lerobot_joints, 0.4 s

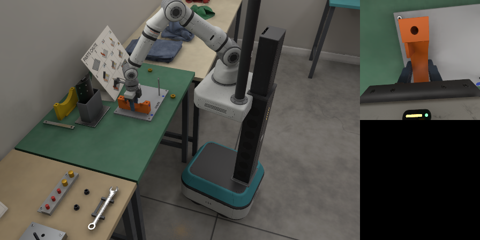R joints -45 43 106 0 32 34, 429 374 46, 0 0 -100, 20 -98 0, 34. Torso joints 577. Base. Camera -450 1422 1134, 37 -65 -66, -87 -49 0
{"j1.pos": -45.4, "j2.pos": 42.8, "j3.pos": 105.6, "j4.pos": -0.1, "j5.pos": 31.8, "j6.pos": 33.7, "grip.pos": 31, "t1.pos": 577.0, "forward.pos": 0.0, "left.pos": 0.0, "turn_left.pos": 0.0}

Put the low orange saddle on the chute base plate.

{"j1.pos": -45.4, "j2.pos": 44.9, "j3.pos": 105.2, "j4.pos": 0.0, "j5.pos": 30.1, "j6.pos": 33.7, "grip.pos": 0, "t1.pos": 577.1, "forward.pos": 0.0, "left.pos": 0.0, "turn_left.pos": 0.0}
